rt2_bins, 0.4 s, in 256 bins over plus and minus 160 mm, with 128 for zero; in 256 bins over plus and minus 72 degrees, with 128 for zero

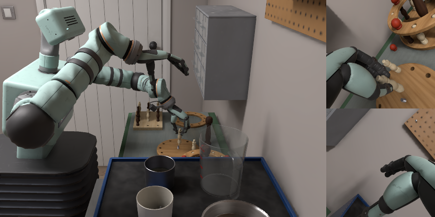R 496 -236 444, 42 8 -90, 89 17 43, 81, tips 13 -10 103, 18 89 104, 3 90 105. L 546 65 125, -1 1 -100, -98 21 1, 9, tips 12 -28 104, 20 -49 105, 5 -49 105. Base. Camera 484 -1071 710, -1 92 -39, 100 1 0

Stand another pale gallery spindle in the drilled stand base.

0 128 127 128 128 128 128 0 128 128 128 128 128 128 128 128 128 147 93 111 128 129 129 255 128 128 128 128 128 128 128 128 128 128 128 128
